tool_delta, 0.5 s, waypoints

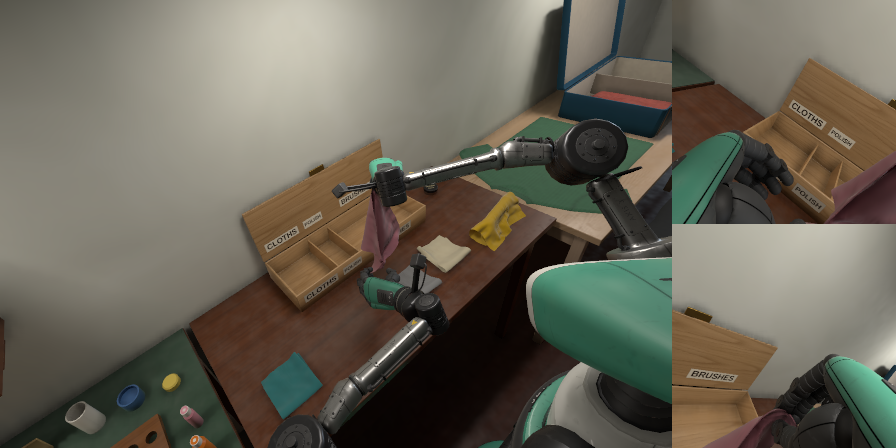R 32 519 718, 0 90 43, 1 -43 90, 0, tips 15 46 122, 21 56 126, 4 53 124, -12 50 122, -28 52 109. L 10 670 573, 8 47 88, 100 -1 -8, 32, tips 15 -24 124, 21 -71 125, 4 -70 125, -12 -71 122, -28 -73 109. Base. Camera 1692, -10 65 75, 99 15 0

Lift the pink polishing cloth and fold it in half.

R500500500t502513494i499488495m501499499r500500500l500500500 L514500570506500497497t500499500i500503500m500502500r500502500l501503500 B500500500
